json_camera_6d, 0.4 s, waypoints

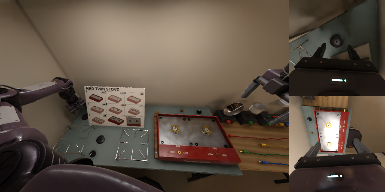R 411 38 353, 0 71 70, 8 70 -71, 110. L -484 130 765, 1 71 71, 55 -59 59, 72. Base. Camera 693, 0 -71 -70
{"right": {"position": [0.411, 0.038, 0.353], "rotation": [0.997, -0.053, 0.059, 0.079, 0.702, -0.708], "gripper": 0.110}, "left": {"position": [-0.484, 0.130, 0.765], "rotation": [-0.834, -0.387, 0.394, 0.552, -0.591, 0.588], "gripper": 0.072}, "base": [0.000, 0.000, 0.000]}

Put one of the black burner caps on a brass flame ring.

{"right": {"position": [0.411, 0.038, 0.353], "rotation": [0.997, -0.053, 0.059, 0.079, 0.701, -0.709], "gripper": 0.110}, "left": {"position": [-0.484, 0.165, 0.800], "rotation": [-0.834, -0.387, 0.395, 0.552, -0.590, 0.589], "gripper": 0.072}, "base": [0.000, 0.000, 0.000]}
